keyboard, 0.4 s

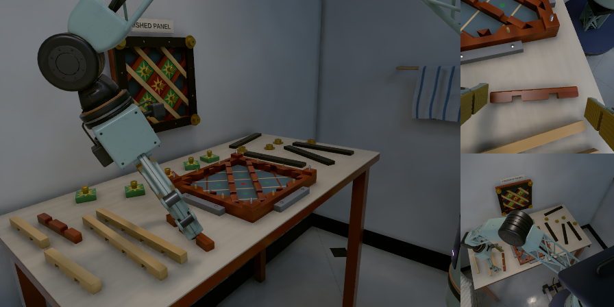R -113 305 594, 39 90 19, 45 -1 -89, 154. Base. Camera 359, -1 29 96, 100 3 0

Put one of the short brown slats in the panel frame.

> a4 f9 s2 i2 q10 l3 z22
